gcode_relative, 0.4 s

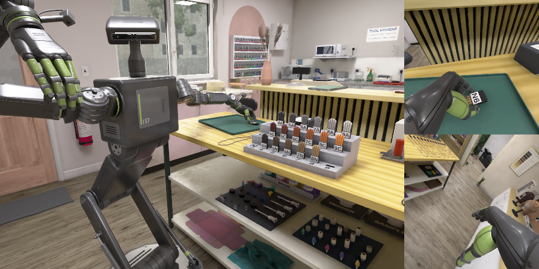R 287 -422 352, 0 0 -100, 100 0 0, 96, tips 15 -12 123, 21 106 124, 4 106 125, -13 107 122, -28 104 102. L 113 860 20, 54 -9 -84, -15 -99 1, 16, tips 15 -25 125, 15 -69 126, 6 -43 74, -10 -40 66, -21 -39 60. Base. Camera 812 -661 421, -57 77 -28, 81 59 -2

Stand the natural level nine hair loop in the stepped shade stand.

T2 G91 G1 X3.8 Y-3.9 Z13.4 A0.5 B0.5 C-1.0 S0.3
T2 M100 (thumb) 1.0 -8.0 -2.5
T2 M100 (index) 1.8 7.7 -2.5
T2 M100 (middle) 0.1 0.2 -3.4
T2 M100 (ring) 0.1 -0.7 -2.5
T2 M100 (little) -0.3 0.0 -2.0
